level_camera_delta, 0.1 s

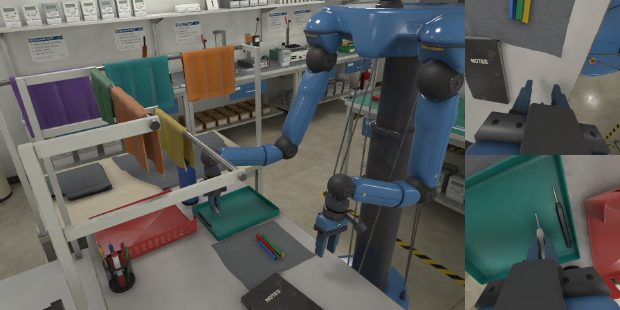R -111 786 1119, 0 100 -1, -92 0 -38, 13. L 253 753 813, -15 98 -9, 85 18 50, 41. Base. Camera 834, -2 45 89, 100 5 0

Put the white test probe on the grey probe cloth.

R508494492501499500497
